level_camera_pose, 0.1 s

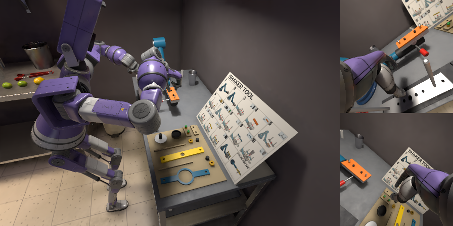R 10 489 756, 0 100 0, 91 0 41, 11, tips 15 29 124, 15 65 125, 6 43 74, -10 40 66. L -165 651 1047, 0 100 0, -97 0 -24, 73, tips 14 -3 124, 24 -91 126, 7 -91 126, -10 -40 66. Base. Camera 796, -1 65 76, 100 1 0
R503622439500600500591500541011t500500500i500500500m500500500r500500500 L459663512500600500403500476073t500500500i500500500m500500500r500500500 B500500500

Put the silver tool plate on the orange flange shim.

L451673514500600500403500477073
